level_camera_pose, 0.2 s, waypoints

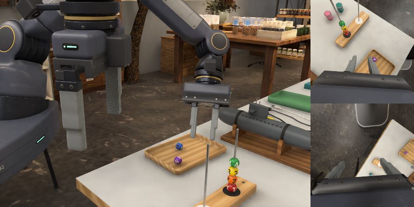R -77 156 377, 0 100 0, 23 0 97, 110. L 113 309 659, -13 86 -50, -97 0 26, 34. Camera 396, 0 33 94, 100 0 0
R481539344500600500523500597110 L528577415487586450403500526034

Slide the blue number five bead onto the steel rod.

L524579424487595471409500541034
